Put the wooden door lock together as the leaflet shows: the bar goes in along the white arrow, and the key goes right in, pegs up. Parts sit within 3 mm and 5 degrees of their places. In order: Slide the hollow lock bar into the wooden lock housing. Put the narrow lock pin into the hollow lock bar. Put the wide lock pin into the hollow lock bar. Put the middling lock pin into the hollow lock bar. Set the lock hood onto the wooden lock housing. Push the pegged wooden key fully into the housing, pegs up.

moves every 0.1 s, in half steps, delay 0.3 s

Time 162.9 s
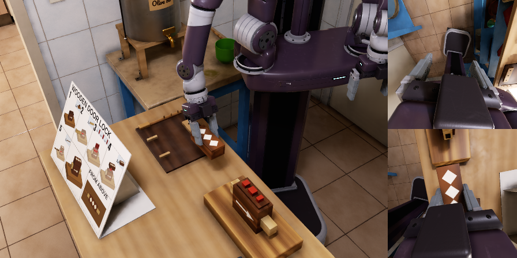C542 R503711469519591462416495446049e514596508 L621685486500600501401500485094e632575530

R552454411
R552454411497502500500
R552454411496502501500
R552456408496502501500
R552462408
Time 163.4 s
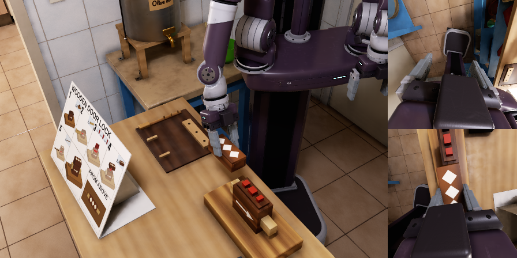C542 R516700447518590461415494448049e524589501 L621685486500600501401500485094e632575530

R549482416496502499500
R541504428
R525524455
R513532479497500500500
R503520494
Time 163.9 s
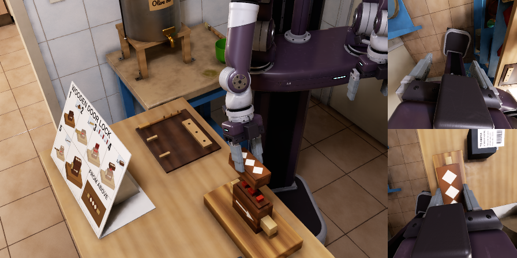C542 R529693424516590459414492450050e531586491 L621685486500600501401500485094e632575530

hold
R500498503
hold
hold
R500510503
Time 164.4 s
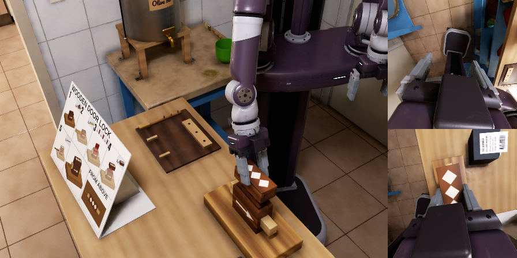C542 R532699420516589458414491450049e532591485 L621685486500600501401500485094e632575530

R499524504499500499500
R497526503
R500522503
R501514501
R501510501
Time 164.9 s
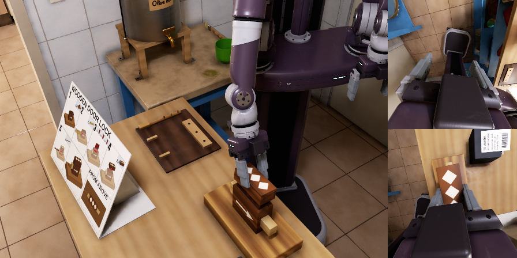C542 R531702420516589457414492450049e531594484 L621685486500600501401500485094e632575530

R500504500
R500500497
R500498497
R500500494
R500502494503500497500
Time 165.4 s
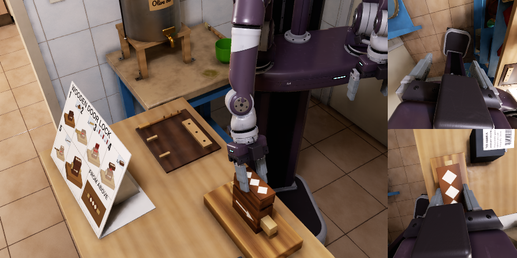C542 R531706420516589457414492450049e531597483 L621685486500600501401500485094e632575530

R500504494507500493500
R500506494508500491500
R500506494508500491500
R500504497
R501504499
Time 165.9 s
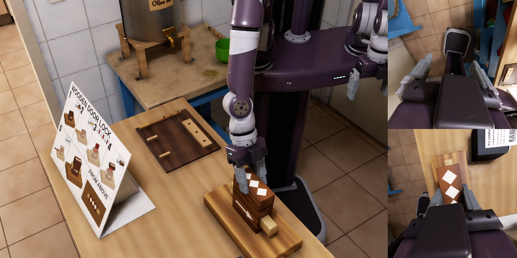C542 R531707420519591462414496450050e530597480 L621685486500600501401500485094e632575530

R503504500
hold
hold
R503502500501500499515
hold
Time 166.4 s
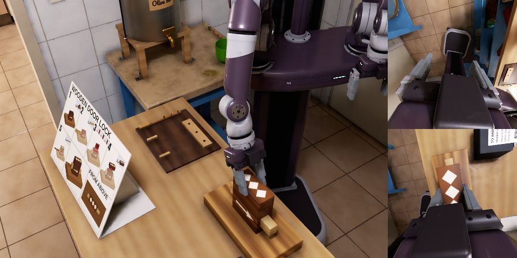C542 R531708419521591464414500449049e528598477 L621685486500600501401500485094e632575530

hold
R501500501
R500496503
R500480503
R500462503
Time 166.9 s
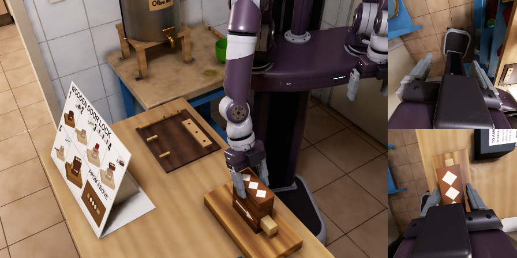C542 R531708419522591464414501449064e528598477 L621685486500600501401500485094e632575530

R500460503501506501500
R500466503504512504500
R499470504510520504500
R496470507513528504500
R489478511514534506500
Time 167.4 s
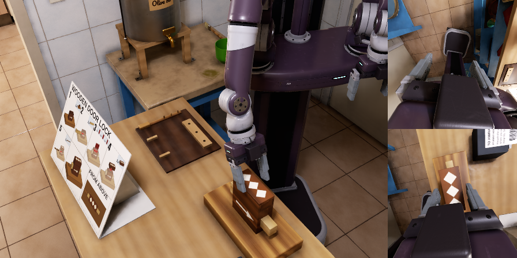C542 R531703419521591464413501451064e529594479 L621685486500600501401500485094e632575530

R485486518517536506474
R480496526520536506500
R479502530521536504500
R478504531520536503500
R478504534520538500500
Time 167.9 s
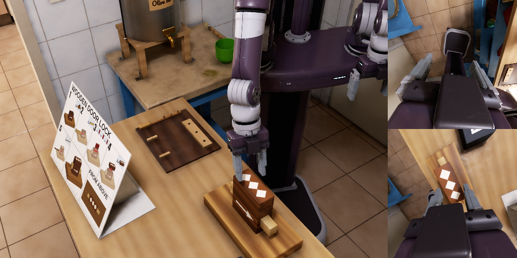C542 R529697421508595471403501474053e532587480 L621685486500600501401500485094e632575530

R476506536518538498500
R476508536517538500500
R475510537514538500500
R475510537513538498500
R475512537508538497500
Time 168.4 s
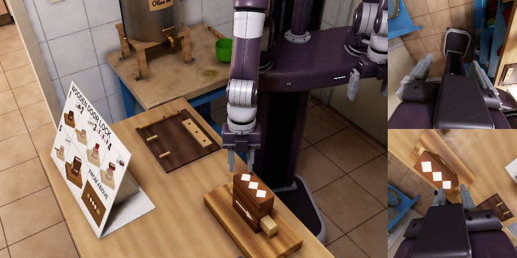C542 R522698430500599488401501510038e532587479 L621685486500600501401500485094e632575530

R473512536504540499500
R473512536501540499500
R473512536499540501500
R473512536496540504500
R473510536494540506500
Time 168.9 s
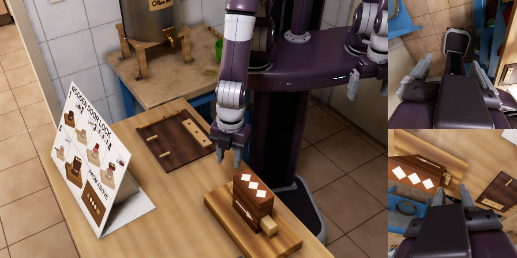C542 R515701439499600497411501545038e528587480 L621685486500600501401500485094e632575530

R471510536494540506500
R472512534494540509500
R472512534494540509500
R472512534493538510500
R471510533494538511500
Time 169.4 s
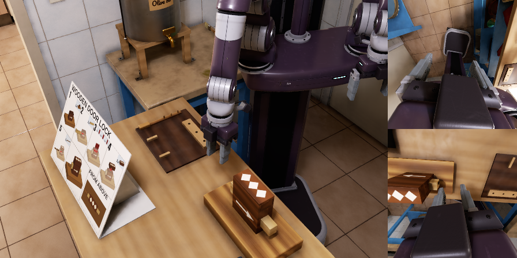C542 R507705447494600494433501574038e524587483 L621685486500600501401500485094e632575530

R472510534496540510500
R471510536496540510500
R471510536497538511500
R471508536499540513500e503518520
R469508537499542513500
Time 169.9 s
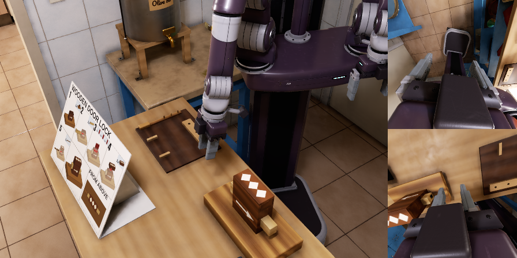C542 R500709456484598493463501593038e522588486 L621685486500600501401500485094e632575530

R472510537499540510500
R472510537499540510500
R471510538501540510500
R472510537501540510500
R472512537503540508500
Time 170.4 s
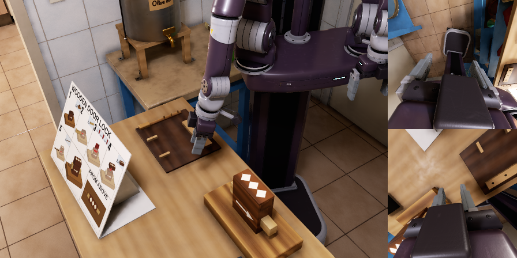C542 R492712465473596499498501600038e522593491 L621685486500600501401500485094e632575531

R473512538501540507500
R473510538503540506500
R475510540503540506500
R475512540501540504500
R475512540501540504500
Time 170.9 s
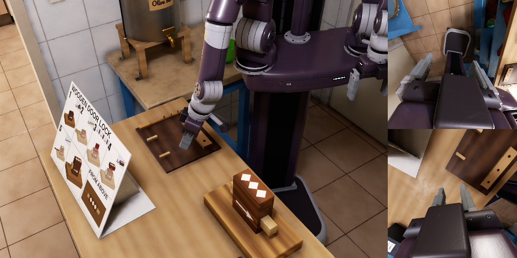C542 R484715475468594511534500594038e520598493 L621685486500600501401500485094e632575531

R475512537501540501500
R476512538501540501500
R478512537500540500500
R476512538500540500500
R476512538500540500500
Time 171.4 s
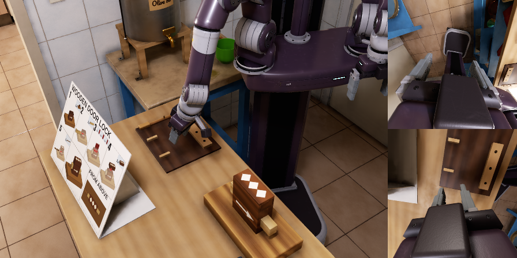C542 R477719485473593524565500576038e514602493 L621685486500600501401500485094e632575531

R478512537499542501500
R478512537501542501500
R478512537501540501500
R476512536500538500500
R476512536499540501500
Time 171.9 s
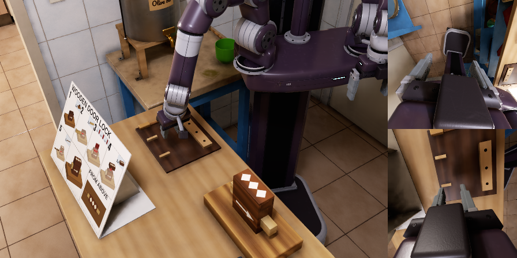C542 R471723494483593532589500546038e505606495 L621685486500600501401500485094e632575531

R478512537499540501500
R479512536499540501500
R479512536500540500500
R479512536500540500500
R478512534500540500500
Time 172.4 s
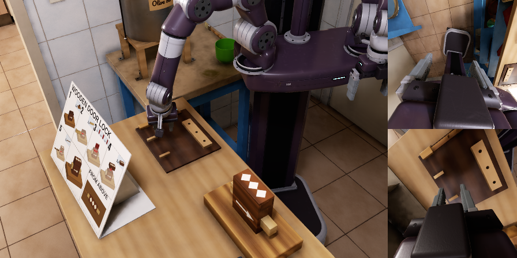C542 R465726503495593535599500515038e496611498 L621685486500600501401500485094e632575531

R478512534500540503500
R478512534500540503500
R478512534499542501500
R479512533500540500500
R476512533500540500500
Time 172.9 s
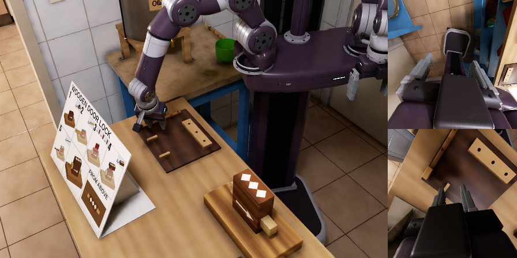C542 R458730512509594534597500474038e487616504 L621685486500600501401500485094e632575531

R476512533500540503500
R476512533500540503500
R479512533499540501500
R478512531499540501500
R476512533501540501500
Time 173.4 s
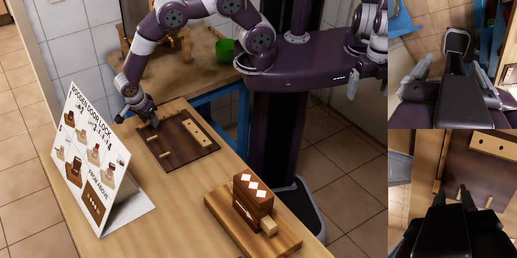C542 R452734520520594529583499444038e479623512 L621685486500600501401500485094e632575531

R478512531501538501500
R482508524499530501500
R487506516499520501500e483510517 Le501500501
R494502509501510501500
R500500503501504501500
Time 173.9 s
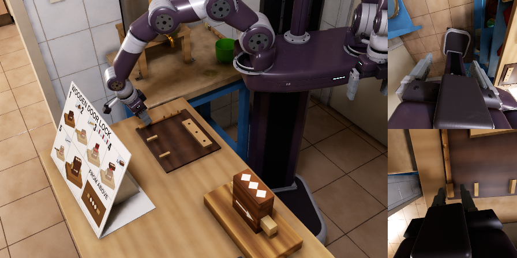C542 R445738529529594518555500416038e473630520 L621685486500600501401500485094e632575531

hold
hold
R500512494
R497526492
R499532493
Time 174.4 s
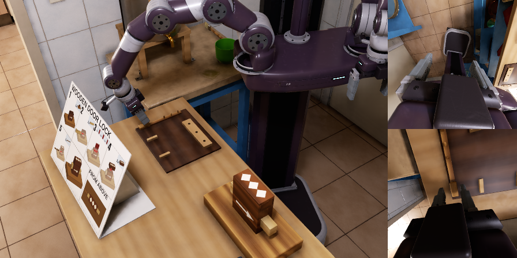C542 R444738530530594516548500412038e471631522 L621685486500600501401500485094e632575531

R500530497
R503518500
R503506500
hold
R501498499500500500462
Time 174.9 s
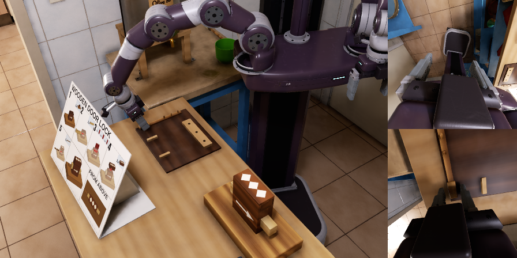C542 R443745529530594517548500412038e470637522 L621685486500600501401500485094e632575531

hold
hold
hold
hold
hold
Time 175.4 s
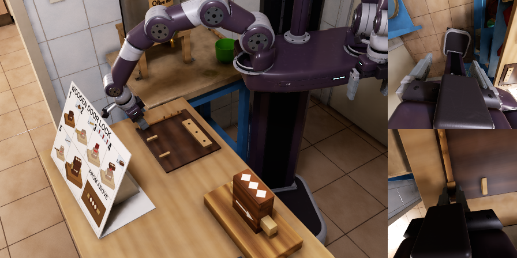C542 R443746529530594517548500412019e469638522 L621685486500600501401500485094e632575531

R503494500 L503496500e500494497
R503482500e500484500 L503484500e499480496
R503468500e500470500 L503470500e499466496
R501454501e500456500 L503454500e499452496
R501442501e500446500 L503444500e500448503
R500438500e501442499 L503442500e501450507
R501444499e501450499 L503448500e501454504
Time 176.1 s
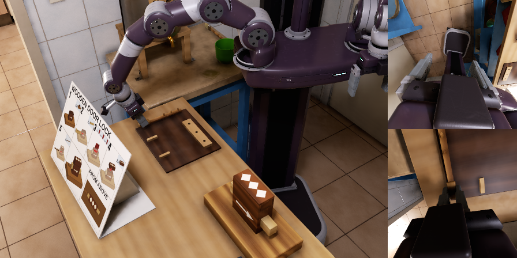C542 R443741529530594517548500413019e469634522 L621680486500600501401500485094e632572531

R503448500e500452500 L503450500e500454500
R503454500e500456500 L503454500e500454497
R503454500e500456500 L501456499e499454496
R503462500e499464499 L503464500e497456492
R501474499e497474500 L503476500e497468489
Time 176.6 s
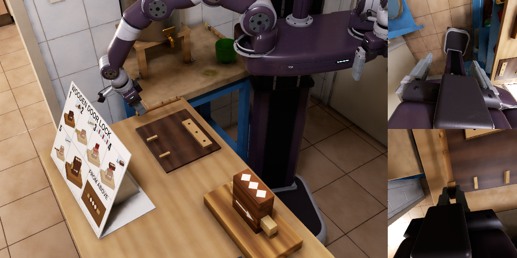C542 R443727529530594516548500413019e470620522 L621666486500600501401500485094e632559532

hold
hold
R503498500
hold
hold
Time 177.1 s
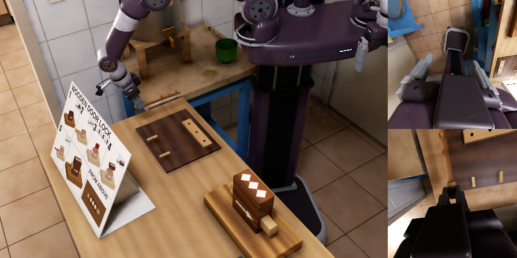C542 R443721529530594516548500412019e469613522 L621660486500600501401500485094e632550530

R514498491494508497500
R525498480489518494500
R531500477487522496500e496490510 Le500502500
R528498480489522497500
R528498480490522496500
R528498477490522496500
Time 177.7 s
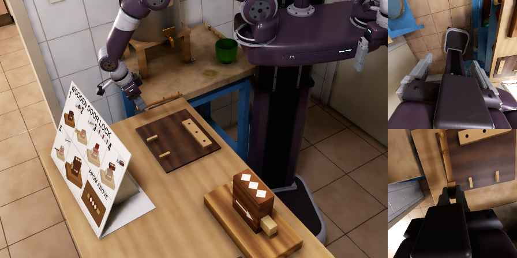C542 R445721527533594511543496410019e469612522 L621660486500600501401500485094e632550530

R528500477491522497500
R528500480491520497500
R528500480491520497500
R528498477493522499500
R538498470493528499500
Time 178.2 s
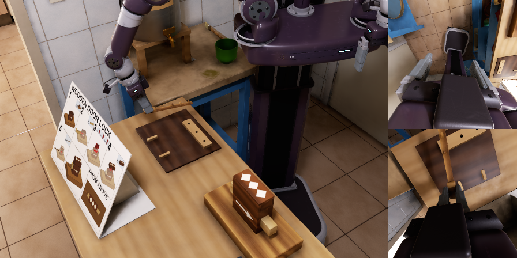C542 R452721522536593498526487404019e470610524 L621660486500600501401500485094e632550530

R546500464492534500500
R552500461492536500500
R552500461493536499500
R552500461496536499500
R551502463499536499500
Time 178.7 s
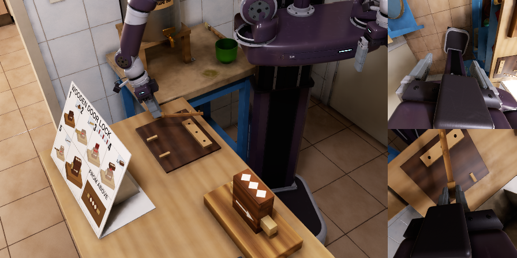C542 R461722515534592482501480402019e472606525 L621660486500600501401500485094e632550530

R551502463500536500500
R552500461501534499500
R551500463504532499500
R552502464504532499500
R551502466506532497500
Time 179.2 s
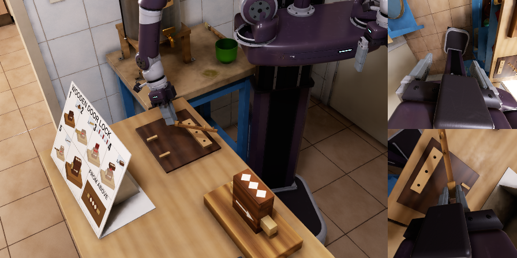C542 R474723505526592470469478407019e477603523 L621660486500600501401500485094e632550530

R551500466507532496500
R552500464508532494500
R552502464507532493500e528498460
R551502463507530493500e519498457 Le500500497
R548500463507530493500e519498455
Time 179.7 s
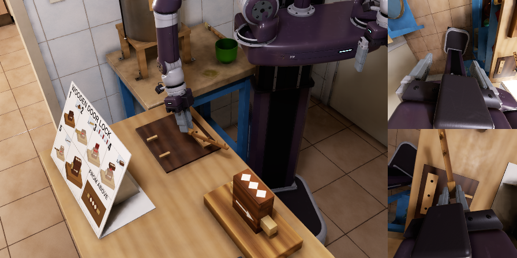C542 R487723496519593468443484419019e485601516 L621660486500600501401500485094e632550530

R548500460507530490500e518500450 Le500502500
R544500459506530489500e512500448 Le500502500
R534500463504524490500e505502452 Le501504501
R522498472503518494500e501500462 Le501504501
R511498486501510496500
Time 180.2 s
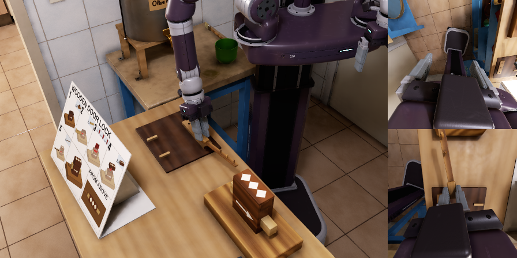C542 R499724486517594471422494437019e492600504 L621660486500600501401500485094e632550530

hold
hold
R501498501
hold
hold
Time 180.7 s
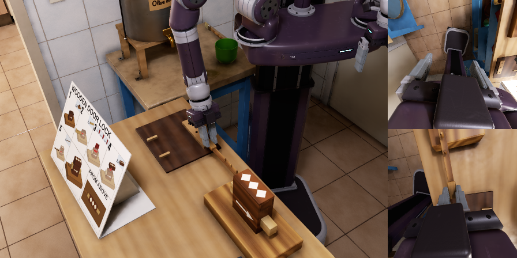C542 R504724480518594472414501449019e493600496 L621660486500600501401500485094e632550531

R486504483
R471510466499500499500
R471510463e471512469 Le500502500
R481506470e481508473
R496502479e493504479 Le499500499
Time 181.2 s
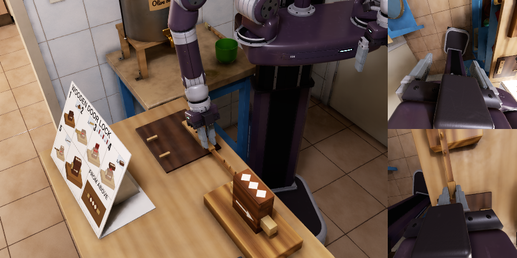C542 R503725479518594472414501449019e492601495 L621660486500600501401500485094e632550531

R504500484
R508498489
R510500490
R510504487e500506483 Le500502500
R508506489e497508483
